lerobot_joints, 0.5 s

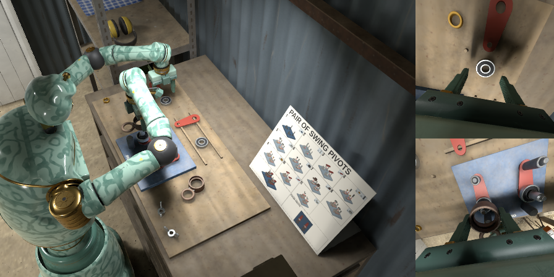R joints 111 -3 -76 89 -129 131 45, 418 81 149, 0 -1 -100, 2 -100 1, 60. L joints 101 43 -77 83 132 -127 -3, 584 276 78, -1 -1 -100, 100 4 -1, 70. Torso joints 228. Base. Camera 207 -960 1233, 28 59 -75, 90 -44 -1
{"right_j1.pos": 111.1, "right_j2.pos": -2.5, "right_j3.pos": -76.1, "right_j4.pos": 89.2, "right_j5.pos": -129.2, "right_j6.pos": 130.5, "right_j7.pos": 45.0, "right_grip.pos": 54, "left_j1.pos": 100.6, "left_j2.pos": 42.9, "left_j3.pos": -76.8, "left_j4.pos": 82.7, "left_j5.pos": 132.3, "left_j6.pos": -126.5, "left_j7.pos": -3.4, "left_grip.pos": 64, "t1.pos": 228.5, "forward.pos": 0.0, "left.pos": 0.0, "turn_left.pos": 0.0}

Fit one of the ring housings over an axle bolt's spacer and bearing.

{"right_j1.pos": 110.6, "right_j2.pos": -3.1, "right_j3.pos": -76.1, "right_j4.pos": 89.9, "right_j5.pos": -129.4, "right_j6.pos": 129.8, "right_j7.pos": 45.2, "right_grip.pos": 45, "left_j1.pos": 99.3, "left_j2.pos": 43.0, "left_j3.pos": -76.6, "left_j4.pos": 83.1, "left_j5.pos": 130.2, "left_j6.pos": -125.5, "left_j7.pos": -4.1, "left_grip.pos": 64, "t1.pos": 228.6, "forward.pos": -0.1, "left.pos": 0.0, "turn_left.pos": 0.0}
